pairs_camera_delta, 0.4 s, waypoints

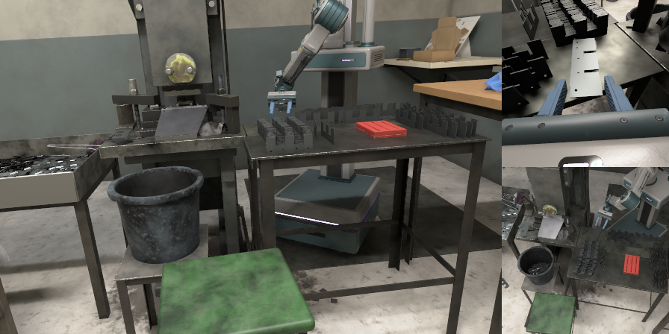R 111 -203 1382, -14 69 -71, -98 -1 18, 53. Base. Camera 983, -5 -95 -32

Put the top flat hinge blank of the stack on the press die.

position x=+1 y=+3 z=+2
